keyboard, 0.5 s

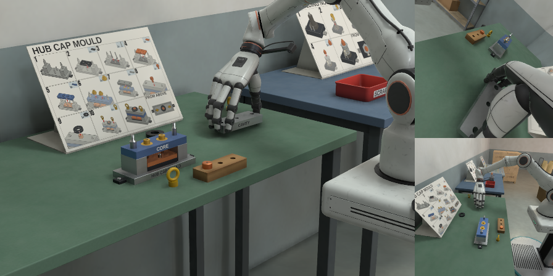R 91 580 1898, -2 100 -3, -57 -3 -82, 136, tips 22 -18 173, 31 148 176, 5 161 174, -18 157 170, -39 146 147. Base. Camera 608, 0 32 95, 100 1 0

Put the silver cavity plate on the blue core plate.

> r14 thumb -1 -1 -1 index 0 1 0 middle 0 -1 0 ring 0 -1 0
